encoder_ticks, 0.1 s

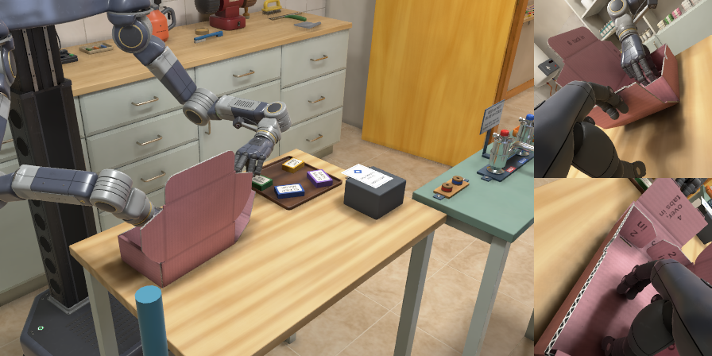R joints 36 53 -66 67 80 -76 -69, 534 -124 18, 5 0 -100, 7 100 1, 57, tips 15 11 124, 24 83 125, 6 83 125, -10 40 66, -21 39 59. L joints 44 40 -48 66 96 -80 -81, 529 141 68, 13 -51 -85, -20 82 -53, 64, tips 15 -7 124, 24 -87 125, 6 -87 125, -10 -40 66, -21 -39 59. Torso joints 558. Base. Camera 1305 -756 741, -53 70 -48, 79 61 1
2456,2651,1295,2808,2962,1189,1265,57,15,11,124,24,83,125,6,83,125,-10,40,66,-21,39,59,2553,2500,1501,2805,3141,1136,1131,64,15,-7,124,24,-87,125,6,-87,125,-10,-40,66,-21,-39,59,558,0,0,2048

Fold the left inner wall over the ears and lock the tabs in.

2451,2635,1287,2784,2953,1207,1244,62,16,11,125,24,93,126,6,83,125,-10,40,66,-21,39,59,2507,2513,1492,2818,3148,1157,1157,64,15,-7,124,24,-87,125,6,-87,125,-10,-40,67,-21,-39,59,557,0,0,2048
